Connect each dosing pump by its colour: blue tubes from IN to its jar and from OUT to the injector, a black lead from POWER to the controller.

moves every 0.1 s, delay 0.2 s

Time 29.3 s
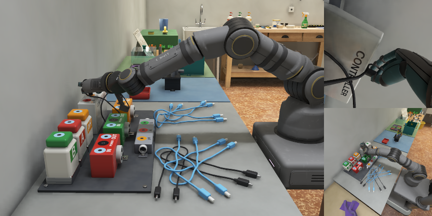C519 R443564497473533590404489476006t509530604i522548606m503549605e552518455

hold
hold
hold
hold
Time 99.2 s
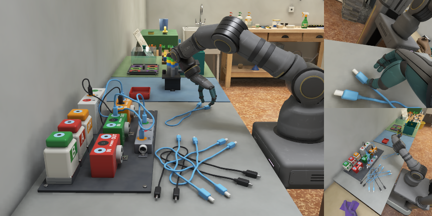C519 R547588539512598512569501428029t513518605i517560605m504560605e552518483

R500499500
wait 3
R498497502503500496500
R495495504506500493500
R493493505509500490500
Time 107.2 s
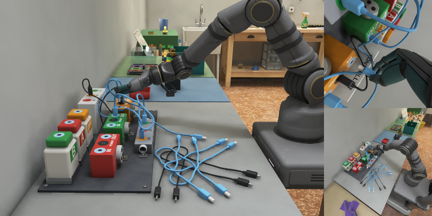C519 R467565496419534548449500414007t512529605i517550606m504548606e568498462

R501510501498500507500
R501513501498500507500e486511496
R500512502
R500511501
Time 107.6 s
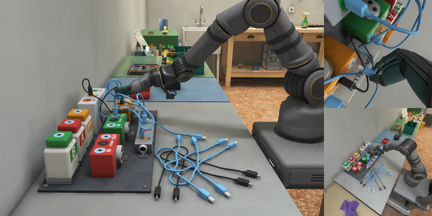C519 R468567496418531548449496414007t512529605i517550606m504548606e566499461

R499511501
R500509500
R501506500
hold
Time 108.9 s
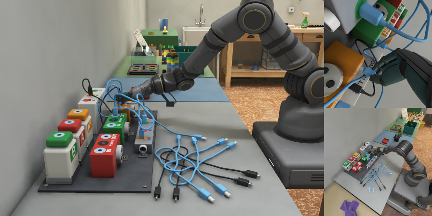C519 R468571496417529547449495414006t511530605i519550606m503548606e563502460

R500517503
R500518505
R501519505
R501519505
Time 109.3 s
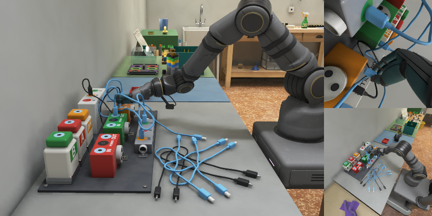C519 R468573496416528547449494414006t509530604i516550606m502548606e561504461

R502515503
hold
R501514503500501497500
hold
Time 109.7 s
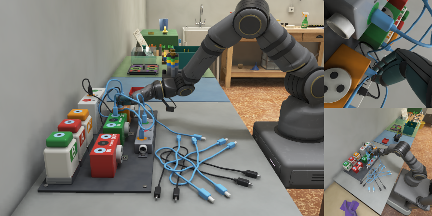C519 R468574496416527547450493414006t508531604i515551606m501549606e560505461

R501513502
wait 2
R499507501
R498501499
R497498499
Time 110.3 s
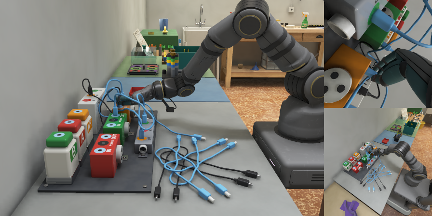C519 R468574497416527547449493414006t508531604i515551606m501549606e560505461

R498496499
R498496500
hold
hold
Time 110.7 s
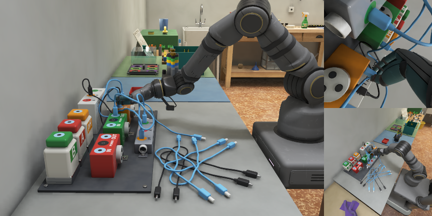C519 R468574496417529548449494414006t510530604i516550606m502548605e561504461

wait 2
Rt504520492i501486494m501494497
Rt503505498i501497498m501503499
Rt502494500i501506500m501508500
Rt501492500i500507500m500509500
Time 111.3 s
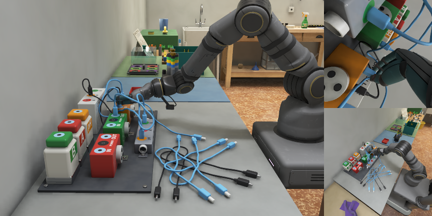C519 R468573496417530548449495414007t512529605i518550606m503548605e562503461

Rt501492500i500507500m500507501
Rt500495500i500503500m500503500
R500500500t500499500
hold
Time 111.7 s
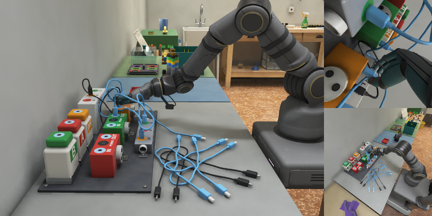C519 R467573496417529548449495414023t513521605i518557605m503557605e562503461

hold
R505497497t500498500i500502500m500503500
R511494494t500497500i500503500
R519490490m500503500
R525486487499499499500
R528484486492496497500
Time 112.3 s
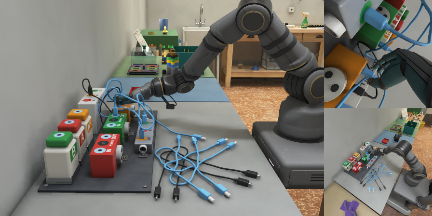C519 R469572495417529548449495414026t513520605i518559606m503559605e564501460

R529483487484493494500
R531485488474491491500
R534488489468491488500
R540492489465490484500
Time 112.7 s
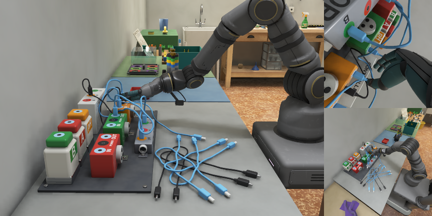C519 R478568491417536541452488413028t513519605i518560606m503560605e573494463

R545496488466489480500
R551500487468489475500
R554504486470489471500
R556508485474489467500
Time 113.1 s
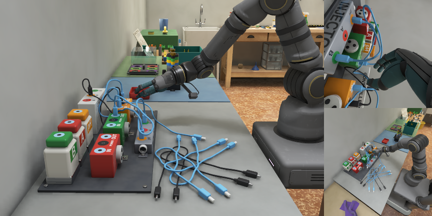C519 R490566486421560516457465417028t513519605i518560606m503560605e582490468

R555511486478490464500
R552514486483490462500
R548517487488489460500
R541519488493488459500
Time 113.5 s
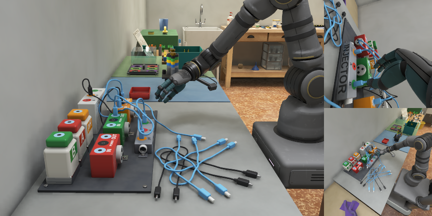C519 R508569480446583488453458422028t513519605i518560606m503560605e588488470

R534521490497487458500e478508491
R525522492501486459500
R519522494504486460500
R512524495506488465500
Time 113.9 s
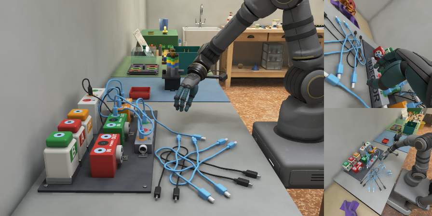C519 R522575476487596477448473419028t513519605i518560606m503560605e583489468

R508526496506493471500
R505520497505496481500
hold
R501505500
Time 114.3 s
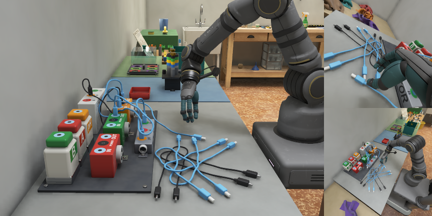C519 R527583475525595482452496412028t513519605i518560606m503560605e572495465

hold
hold
hold
R497510506504500509500
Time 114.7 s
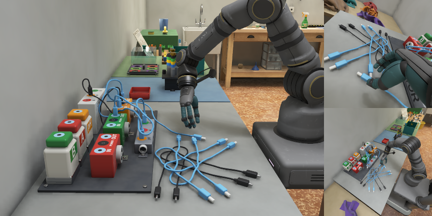C519 R528585474530594485453501412028t513519605i518560606m503560605e571496464

R494520511508499516500
R495525511508499516500
R496524508
R498519504
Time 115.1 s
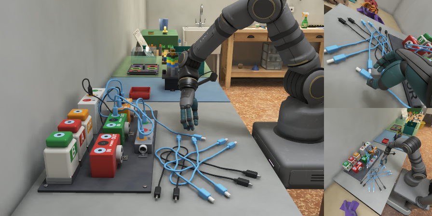C519 R526589477519598490454500411028t513519605i518560606m503560605e571496465

R500514502
R502508505
R505504510
R507501514
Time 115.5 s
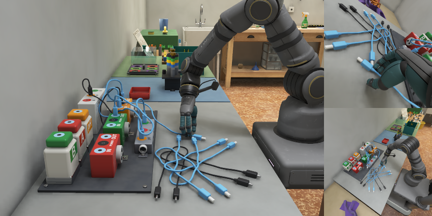C519 R526594478516598492454500411029t513519605i518560606m503560605e569497465

R507499514
R504496509
R502491503
R505482498
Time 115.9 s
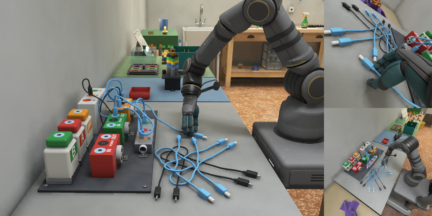C519 R528594482516598492454500411029t513519605i518560606m503560605e569497466

R510476496
R510479497
R507487498
hold
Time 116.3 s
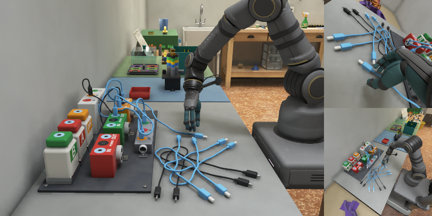C519 R530589481515599492454500411029t513519605i518560606m503560605e574494466

hold
hold
hold
R497497498498500495500
R495495496495500491500
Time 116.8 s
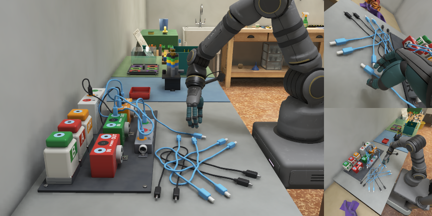C519 R531587481516598492454500411029t513519605i518560606m503560605e576493466

R494493495493500487500
R494494495493500486500
R496495497494500489500
hold
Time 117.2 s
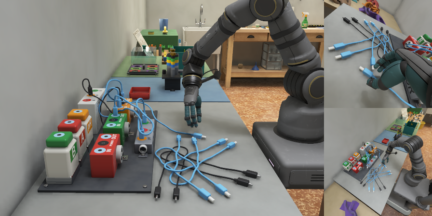C519 R530585479526596487454500411029t513519605i518560606m503560605e571495466

hold
hold
hold
hold
